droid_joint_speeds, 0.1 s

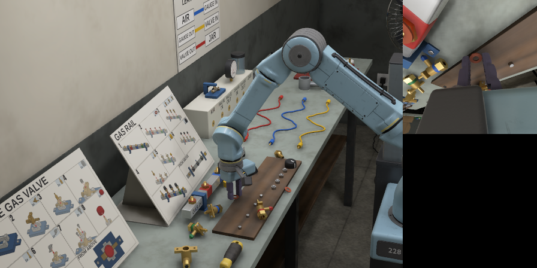R joints 88 46 0 102 -10 38 22, 76 -523 33, 0 0 -100, -88 48 0, 21. Torso joints 530. Base. Camera 1588 69 925, -84 -38 -39, -39 92 -5

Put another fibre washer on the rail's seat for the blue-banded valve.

[0.34, -0.07, 0.22, -0.47, -0.36, 0.68, -0.97, 0.74, -0.001, 0.000, 0.000, 0.00]
